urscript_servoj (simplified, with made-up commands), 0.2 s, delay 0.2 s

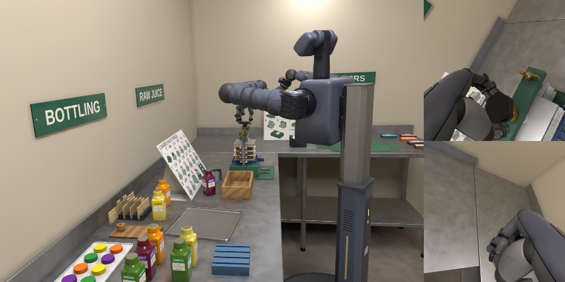R joints 124 79 -111 99 86 -66 20, 540 -450 1167, 0 0 -100, 100 0 0, 0, tips 21 44 81, 17 48 125, 6 44 74, -10 40 66, -22 38 59. L joints 97 1 -89 89 60 -94 85, 531 -97 1119, 0 8 -100, -100 0 0, 48, tips 15 -14 124, 23 -78 125, 6 -77 125, -10 -43 56, -22 -42 51. Torso joints 763. Base. Camera -548 1422 1414, 64 -74 -21, -76 -65 -5
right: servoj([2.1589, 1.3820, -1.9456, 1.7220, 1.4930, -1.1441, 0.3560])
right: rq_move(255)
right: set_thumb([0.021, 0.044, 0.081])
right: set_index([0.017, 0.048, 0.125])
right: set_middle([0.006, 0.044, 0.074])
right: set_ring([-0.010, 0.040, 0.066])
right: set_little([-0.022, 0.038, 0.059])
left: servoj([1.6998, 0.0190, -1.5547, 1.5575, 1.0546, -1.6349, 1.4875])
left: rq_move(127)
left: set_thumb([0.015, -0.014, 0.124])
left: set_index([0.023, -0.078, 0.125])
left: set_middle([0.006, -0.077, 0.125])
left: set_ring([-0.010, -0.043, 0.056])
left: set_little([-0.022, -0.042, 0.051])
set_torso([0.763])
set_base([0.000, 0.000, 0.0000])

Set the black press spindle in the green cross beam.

right: servoj([2.1586, 1.3831, -1.9458, 1.7209, 1.4935, -1.1433, 0.3537])
right: set_thumb([0.022, 0.045, 0.081])
right: set_little([-0.022, 0.039, 0.060])
left: servoj([1.6755, 0.0784, -1.5348, 1.6210, 1.0321, -1.5938, 1.5255])
left: rq_move(166)
left: set_thumb([0.017, -0.036, 0.120])
left: set_index([0.023, -0.067, 0.124])
left: set_middle([0.006, -0.068, 0.123])
left: set_ring([-0.011, -0.042, 0.056])
